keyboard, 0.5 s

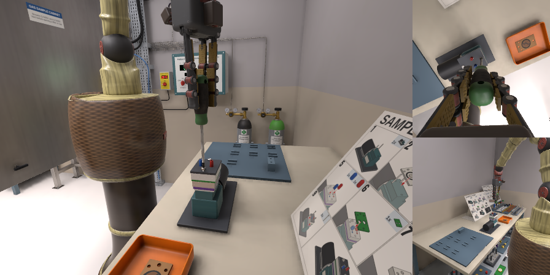R -13 39 429, 0 100 0, -61 0 -79, 30. Camera 336, -1 28 96, 100 3 0

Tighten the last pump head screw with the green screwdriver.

> d3 w1 e62 j1 x30
